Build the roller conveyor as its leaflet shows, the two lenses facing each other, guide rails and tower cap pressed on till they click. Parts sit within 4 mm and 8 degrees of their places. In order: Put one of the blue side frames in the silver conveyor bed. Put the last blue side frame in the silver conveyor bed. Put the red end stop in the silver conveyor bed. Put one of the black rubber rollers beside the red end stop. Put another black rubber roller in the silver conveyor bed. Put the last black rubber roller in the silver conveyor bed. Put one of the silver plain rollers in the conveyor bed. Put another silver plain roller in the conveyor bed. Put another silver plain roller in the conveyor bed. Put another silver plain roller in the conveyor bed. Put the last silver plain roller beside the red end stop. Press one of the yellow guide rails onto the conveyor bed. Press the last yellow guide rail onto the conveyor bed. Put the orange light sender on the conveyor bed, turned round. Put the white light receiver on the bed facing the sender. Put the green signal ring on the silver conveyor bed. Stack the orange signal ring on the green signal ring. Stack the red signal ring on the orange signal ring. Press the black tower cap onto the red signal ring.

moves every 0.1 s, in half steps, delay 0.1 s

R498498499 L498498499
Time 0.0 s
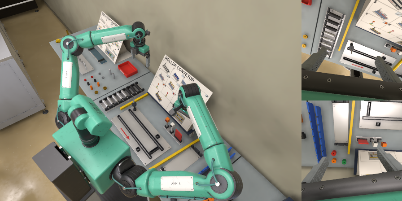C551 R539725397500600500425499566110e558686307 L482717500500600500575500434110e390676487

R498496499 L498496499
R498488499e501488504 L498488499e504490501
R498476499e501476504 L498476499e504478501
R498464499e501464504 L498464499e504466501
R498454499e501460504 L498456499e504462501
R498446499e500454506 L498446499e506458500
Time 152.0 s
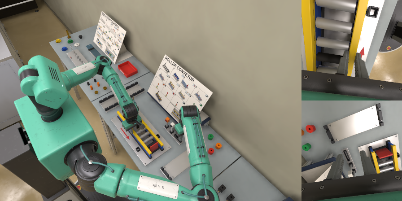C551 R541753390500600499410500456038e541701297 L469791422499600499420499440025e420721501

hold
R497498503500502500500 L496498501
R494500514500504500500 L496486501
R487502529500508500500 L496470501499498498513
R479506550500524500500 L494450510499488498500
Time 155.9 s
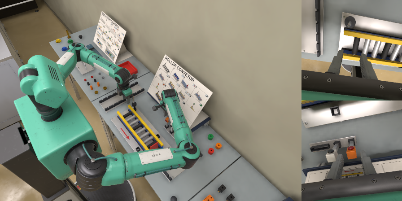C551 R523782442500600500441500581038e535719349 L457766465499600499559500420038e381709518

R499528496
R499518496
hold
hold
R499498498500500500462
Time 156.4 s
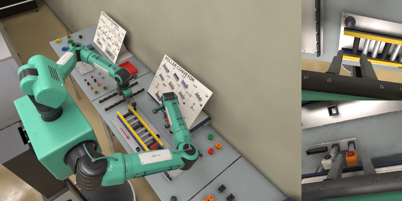C551 R523787441501600500441500581038e534722349 L457766465499600499559500420038e381709518

hold
hold
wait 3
R499484498
R497470497e505482503
R494454493
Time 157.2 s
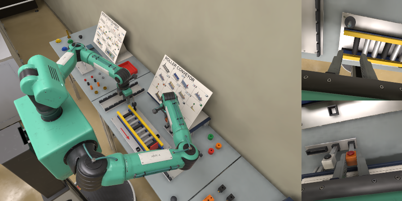C551 R523787441500600500441500581021e534722349 L457766465499600499559500420038e381709518

R487448489500496500500
R467450480500478500500
R453454472500460500500
R450458468498446501500
R454464469499436502500
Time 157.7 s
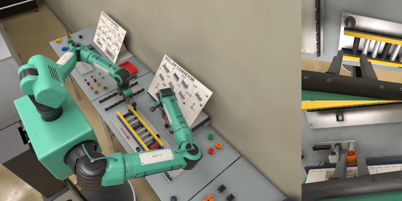C551 R516774437501600500427500568021e537715346 L457766465499600499559500420038e381709518

R456468471499430502500e508476492
R458468470500432500500e508474492
R460466470500432500500e507476494
R460466468500430500500e506480492
R460466468498430501500e506480492
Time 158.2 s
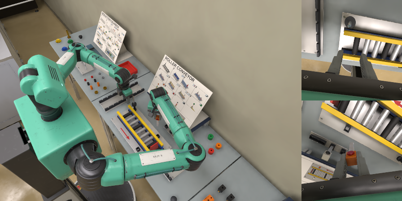C551 R505766430500600500401500513021e539709343 L457767465499600499559500420038e381709518

R462466469498432501500e506480492
R464466468500432500500e506480490
R466466466501430502500e505480488
R465466464501432502500
R465468464500432500500
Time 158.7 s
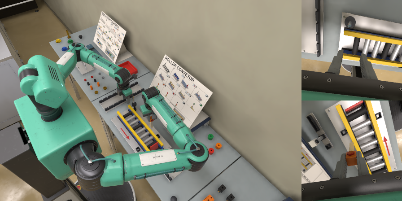C551 R496757422500600500412500452021e541704340 L457766465499600499559500420038e381709518

R466468462500432500500
R466470460498430501500
R465476458498430501500
R465482456500432500500
R466492453500432500500
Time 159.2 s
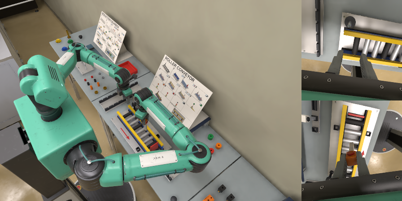C551 R487750412500600500456500410021e542700337 L457766465499600499559500420038e381709518

R466502453500432500500
R467518457501430502500e500504485
R469530463501430502500
R475540470500432500500
R478548475500434500500
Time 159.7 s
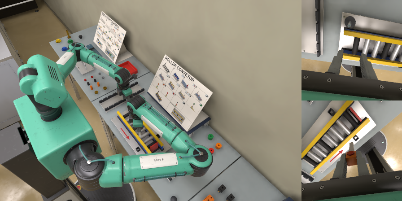C551 R480753403500600500511500401021e542701334 L457766465499600499559500420038e381709518

R484558482500438500500
R488564487500446500500
R492556492501466502500
R495540495501484502500
R497520497
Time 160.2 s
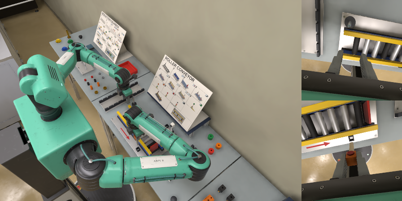C551 R476769399499600499558500418021e541710332 L457766465499600499559500420038e381709518

hold
hold
hold
R500510500
R502526501
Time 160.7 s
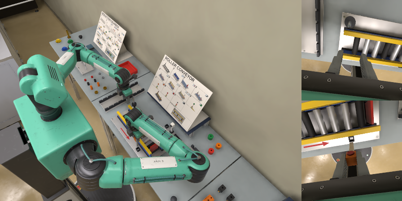C551 R476771398499600500558500419021e541710332 L457766465499600499559500420038e381709518

R501538502
R500542500
R498538499
R499528496
R499524496
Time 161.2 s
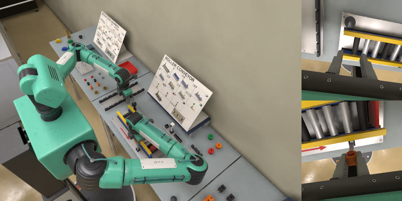C551 R477781399499600499559500419021e540716331 L457766465499600499559500420038e381709518

R499524498
R498524499
R498520499
hold
R499502498
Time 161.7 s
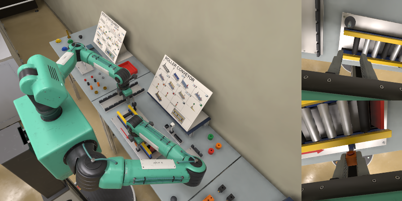C551 R477786399499600499558500419021e539719331 L457766465499600499559500420038e381709518

hold
hold
R499502498500500500513
hold
hold
hold
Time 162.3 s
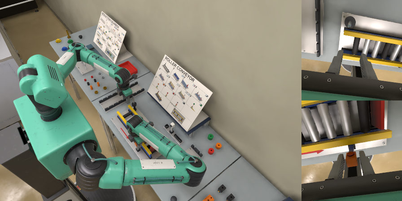C551 R477787399499600499558500419034e539719331 L457767465499600499559500420038e381709518

R499490498
R499476498
R501458498
R507442496
R534438495499512498520
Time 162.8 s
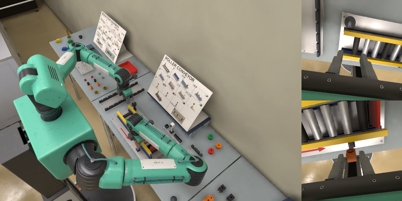C551 R477781399499600499559500419034e539717331 L457766465499600499559500420038e381709518

R571444493501528498500
R597458491504546499500
R604472492504560499500
R603482496504568499500e503480435
R598488502506570498500e500484448
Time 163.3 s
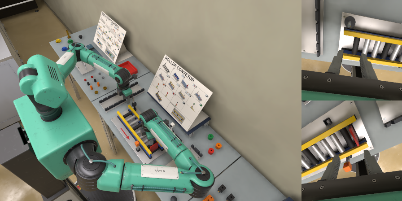C551 R498770397500600502526502403054e542708317 L457766464499600499559500420038e381709518

R597490504506572498500 L505498496
R597492506506572500500 L516496491
R598496508506570500500 L540496480
R600498509506570500500 L567496467
R599498514507568502500 L593496455e606502472
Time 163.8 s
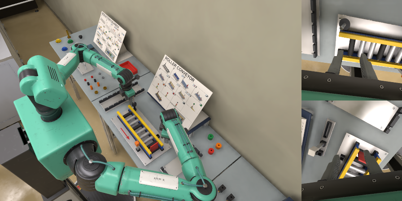C551 R523768399502600506463507407054e541706306 L463766462499600499559500420038e386710517

R598498516507570502500 L610494446
R596500517507570502500 L615494445
R595500519507570502500 L617496444
R594500524509570504500e503502518 L617496444
R592502526509570504500 L617498442e609496430
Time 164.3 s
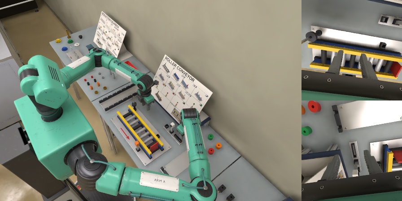C551 R549768404504599510415509448054e541707305 L492765449499600499560500420038e415711507

R593504528509570504500 L619502444
R592504530510570506500 L617506444
R593508534510570506500 L610512448
R594510538510570506500 L599520454
R590516541508562506500 L574526467
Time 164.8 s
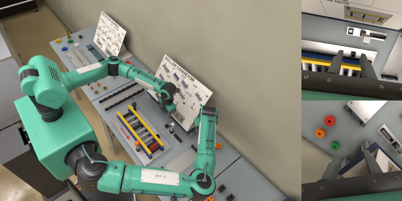C551 R574770412506599515400505509054e542709313 L522768434498600499559500420038e441711486

R589522544507550504500 L541528482
R571526540505534503500e494510581 L515522496
R544526529502516499500 L502510499
R518516514501504498500
R503508503
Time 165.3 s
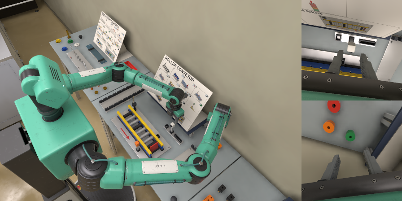C551 R593777421507598517409500541054e541713331 L531773431499600499559500420038e449713476

hold
R496498501
hold
L497500503
hold
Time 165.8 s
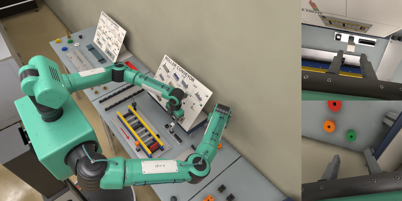C551 R593778421508598517409500541054e541713331 L531773431499600499559500420038e449713476

R494496502 L495500504
R495496504
R495496504 L495498504
hold
hold
